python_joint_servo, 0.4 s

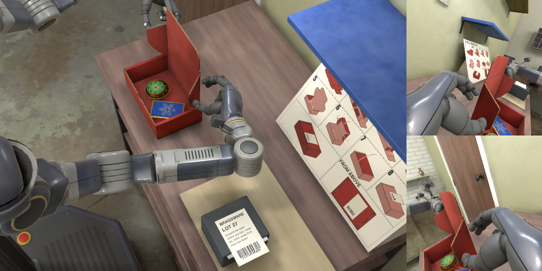R joints -25 43 54 58 47 -97 -35, 541 19 911, -37 81 -44, 79 53 31, 42, tips 15 18 125, 24 75 125, 7 76 125, -10 40 66, -22 39 60. L joints 44 56 -41 28 111 -100 -45, 535 273 911, -34 -83 -45, -81 50 -31, 42, tips 15 -18 124, 24 -76 126, 6 -75 125, -10 -40 66, -21 -39 60. Torso joints 559. Base. Camera 210 -648 1878, 24 48 -84, 90 -45 0
right.servo_j([-0.442, 0.750, 0.935, 1.017, 0.816, -1.693, -0.612])
right.gripper.move(0.042)
right.move_thumb(0.015, 0.018, 0.125)
right.move_index(0.024, 0.075, 0.125)
right.move_middle(0.007, 0.076, 0.125)
right.move_ring(-0.010, 0.040, 0.066)
right.move_little(-0.022, 0.039, 0.060)
left.servo_j([0.764, 0.980, -0.714, 0.494, 1.943, -1.752, -0.785])
left.gripper.move(0.042)
left.move_thumb(0.015, -0.018, 0.124)
left.move_index(0.024, -0.076, 0.126)
left.move_middle(0.006, -0.075, 0.125)
left.move_ring(-0.010, -0.040, 0.066)
left.move_little(-0.021, -0.039, 0.060)
torso.move(0.559)
base.move(0.000, 0.000, 0.000)

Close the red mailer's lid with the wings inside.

right.servo_j([-0.442, 0.747, 0.936, 1.023, 0.818, -1.697, -0.611])
right.gripper.move(0.043)
right.move_thumb(0.015, 0.019, 0.125)
right.move_little(-0.021, 0.039, 0.060)
left.move_index(0.023, -0.076, 0.126)
left.move_little(-0.021, -0.040, 0.059)
